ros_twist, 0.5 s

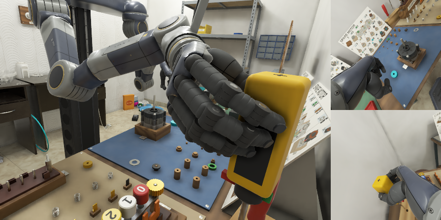R 762 -400 280, 91 -13 -38, -14 -99 0, 36, tips 16 21 124, 20 71 125, 4 71 125, -13 71 121, -28 68 109. L 341 130 144, 0 0 -100, -90 43 0, 9, tips 17 -30 106, 18 -65 108, 6 -43 74, -10 -40 66, -21 -39 59. Base. Camera 764 -585 332, -49 82 -32, 85 53 6

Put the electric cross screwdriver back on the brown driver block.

right_twist: {linear: {x: -0.001, y: 0.000, z: -0.018}, angular: {x: 0.00, y: 0.00, z: 0.00}}
right_gripper: {position: 0.021}
right_thumb: {thumb_x: 0.000, thumb_y: 0.000, thumb_z: 0.000}
right_index: {index_x: 0.000, index_y: 0.000, index_z: 0.000}
right_middle: {middle_x: 0.000, middle_y: 0.000, middle_z: 0.000}
right_ring: {ring_x: 0.000, ring_y: 0.000, ring_z: 0.000}
right_little: {little_x: 0.000, little_y: 0.000, little_z: 0.000}
left_twist: {linear: {x: 0.000, y: 0.000, z: 0.000}, angular: {x: 0.00, y: 0.00, z: 0.00}}
left_gripper: {position: 0.009}
left_thumb: {thumb_x: 0.000, thumb_y: 0.000, thumb_z: 0.000}
left_index: {index_x: 0.000, index_y: 0.000, index_z: 0.000}
left_middle: {middle_x: 0.000, middle_y: 0.000, middle_z: 0.000}
left_ring: {ring_x: 0.000, ring_y: 0.000, ring_z: 0.000}
left_little: {little_x: 0.000, little_y: 0.000, little_z: 0.000}
cmd_vel: {linear: {x: 0.000, y: 0.000}, angular: {z: 0.000}}
